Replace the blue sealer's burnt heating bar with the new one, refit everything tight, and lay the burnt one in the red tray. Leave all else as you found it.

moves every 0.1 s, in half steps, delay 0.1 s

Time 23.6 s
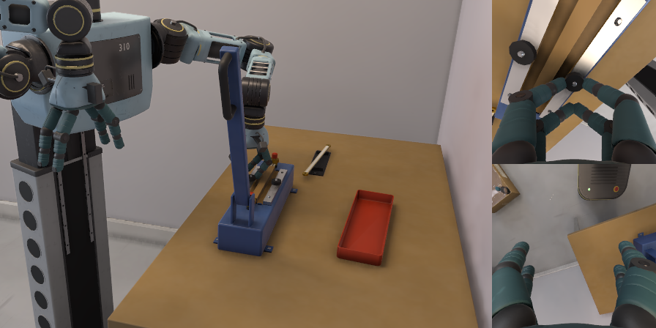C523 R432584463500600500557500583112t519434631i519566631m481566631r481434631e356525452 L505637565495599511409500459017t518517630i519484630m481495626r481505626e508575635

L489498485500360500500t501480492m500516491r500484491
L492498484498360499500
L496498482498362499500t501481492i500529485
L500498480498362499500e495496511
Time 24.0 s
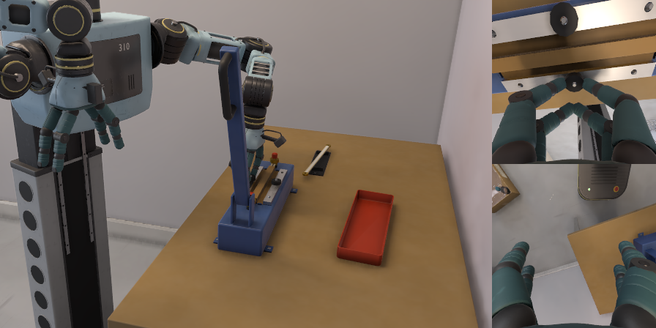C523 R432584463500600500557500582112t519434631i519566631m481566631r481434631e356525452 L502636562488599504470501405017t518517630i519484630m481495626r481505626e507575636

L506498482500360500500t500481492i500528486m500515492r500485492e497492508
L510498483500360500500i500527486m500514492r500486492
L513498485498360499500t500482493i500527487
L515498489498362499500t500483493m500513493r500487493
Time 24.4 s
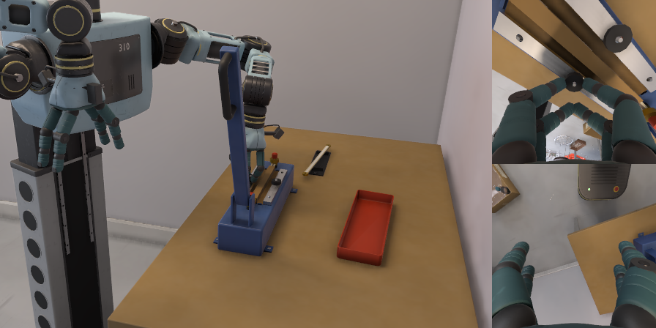C523 R432584463500600500557500582112t519434631i519566631m481566631r481434631e356525452 L502636559489599495552501414018t518517630i519483630m481495626r481505626e506575638

L518498493498362499500
L520498497498360499500t500484494i500526488m500512494r500488494
L520498500498360499500i500525488
L519498504500360500500t501485494m500511494r500489494
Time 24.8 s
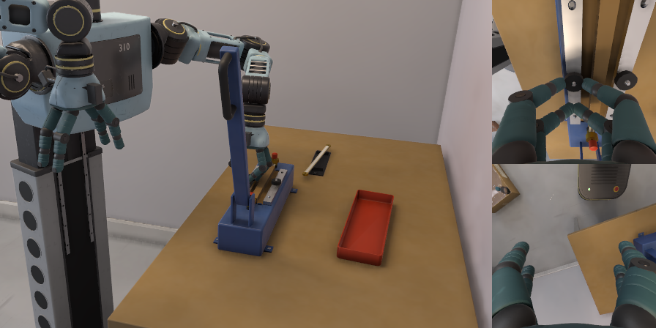C523 R432584463500600500557500582112t519434631i519566631m481566631r481434631e356525452 L506636557497599488598500481018t518517630i519483631m481495626r481505626e505575639

L519498509500362500500i500524489
L516498512500362500500t501486495i500523490m500510495r500490495
L513498517500362500500m500509495r500491495e503504492
L510498517500368500500t500487495i500522490e505502494
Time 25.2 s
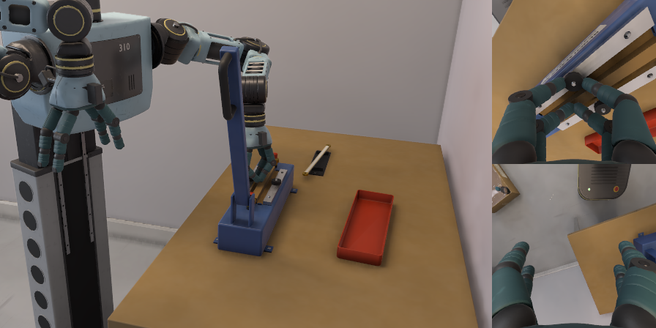C523 R432584463500600500557500582112t519434631i519566631m481566631r481434631e356525452 L509636557507599490579500561018t519517630i519483631m481494627r481506627e505576639

L505498514500408500500m500508496r500492496
L501498508500452500500
hold
Li500521491
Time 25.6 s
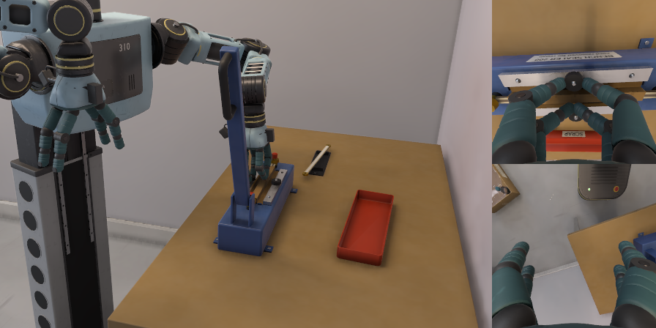C523 R432584463500600500557500583112t519434631i519566631m481566631r481434631e356525452 L511636560511599496532500595018t519517630i519483631m481494627r481506627e505577638

Lt500488496
Lt500491497i500516494m500506497r500494497
L499494502t500497499i500506498m500502499r500498499
L497492500500508500500t500501500i500499500m500499500r500501500
L495492496500546500500t500503500i500497500m500497500r500503500
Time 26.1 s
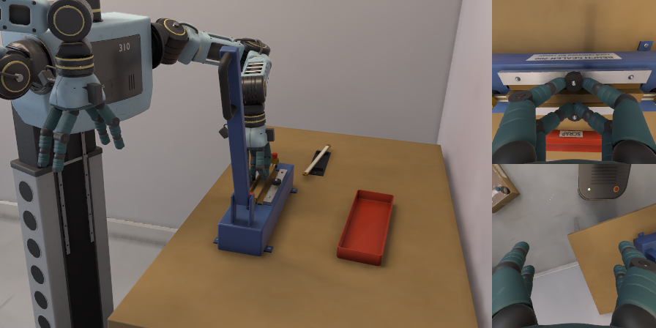C523 R432584463500600500557500582112t519434631i519566631m481566631r481434631e356525452 L511636560511599496529500596020t519518631i519482631m481494627r481506627e505577638

L491494489500592500500t500505499i500496499m500495500r500505500
L488498486498624499500t500506500i500495499m500489502r500511502
L484500488498636499500t500503500i500495500m500488503r500512503
L481500491498638499500t500501501i500498500m500489503r500511503
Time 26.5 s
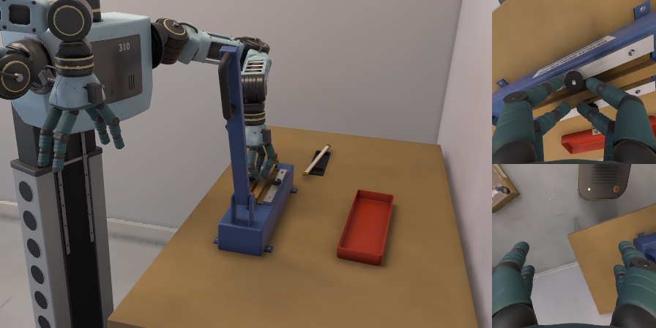C523 R432584463500600500557500583112t519434631i519566631m481566631r481434631e356525452 L509635558508599491574500567030t519523630i519477630m481486628r481514628e505576639

L479498495500640500500
L480498497500640500500m500496501r500504501
L480498503501638498500m500497501r500503501
L480500507498638499500
